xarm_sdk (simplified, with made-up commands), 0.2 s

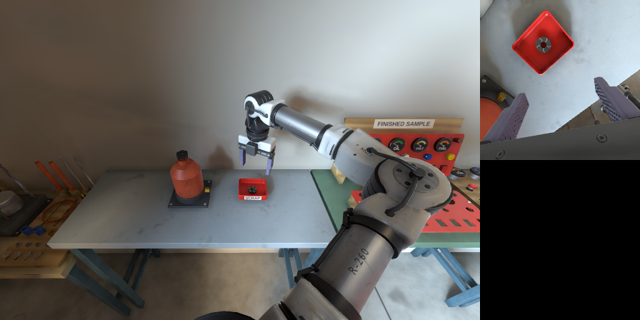R 735 -168 1043, 0 -1 -100, -67 -75 1, 88. Base. Camera 254 -17 1473, 76 -15 -63, -20 -98 0
arm.set_servo_cartesian([735.2, -168.5, 1042.9, 179.6, -0.2, -41.7])
arm.set_gripper_position(684)
base.move(0.0, 0.0, 0.0)

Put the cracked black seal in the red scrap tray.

arm.set_servo_cartesian([723.5, -166.2, 1056.9, 179.5, 0.2, -41.7])
arm.set_gripper_position(692)
base.move(0.1, 0.2, 0.0)
